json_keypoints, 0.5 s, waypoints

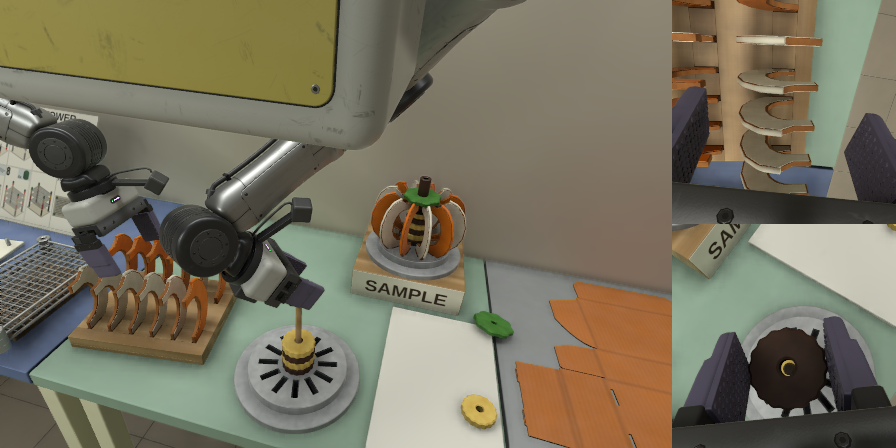R 182 -28 202, 52 -57 -64, -74 -67 0, 51. L 180 260 195, 0 -34 -94, -100 0 0, 94. Base. Camera -245 -170 577, 84 19 -52, 25 -97 6
{"right": {"points": [119.8, 40.1, 278.5, 208.4, -4.0, 201.8, 155.8, -52.1, 201.8]}, "left": {"points": [179.7, 300.9, 308.1, 122.6, 259.8, 195.5, 236.6, 259.7, 195.4]}, "base": [0.0, 0.0, 0.000]}

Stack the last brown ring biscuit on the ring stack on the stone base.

{"right": {"points": [120.4, 39.9, 248.1, 206.2, -6.0, 171.0, 159.3, -48.9, 170.6]}, "left": {"points": [179.7, 300.7, 308.3, 122.6, 259.6, 195.6, 236.6, 259.4, 195.5]}}
